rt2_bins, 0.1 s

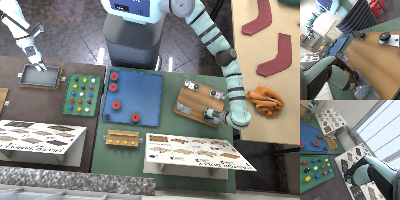R 470 -299 219, 14 10 -98, 81 57 17, 0, tips 12 34 104, 18 42 105, 4 41 105. L 453 499 39, 1 -1 -100, 25 97 -1, 12, tips 14 -22 105, 13 -57 105, 6 -36 55. Base. Camera 794 206 1065, -33 -2 -94, -22 97 6

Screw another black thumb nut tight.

0 128 128 128 128 128 128 255 128 128 128 128 128 128 128 128 128 128 127 128 127 129 169 209 128 129 128 128 128 128 128 128 128 128 128 128
